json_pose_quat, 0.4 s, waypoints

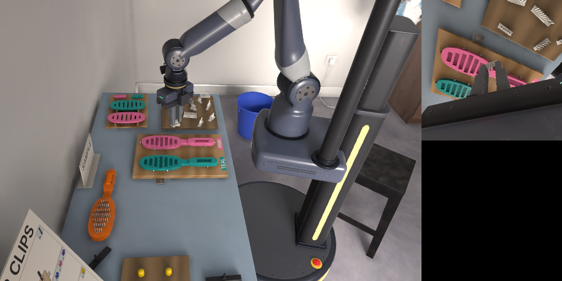R 435 148 81, 0 -1 -100, -57 -82 1, 16. Base. Camera 237 1003 717, 7 -77 -63, -99 -15 8
{"arm": {"position": [0.435, 0.148, 0.081], "rotation": [0.003, 0.955, -0.297, -0.001], "gripper": 0.016}, "base": [0.000, 0.000, 0.000]}

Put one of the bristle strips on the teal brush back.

{"arm": {"position": [0.474, 0.258, 0.081], "rotation": [-0.001, 1.000, -0.003, -0.002], "gripper": 0.000}}
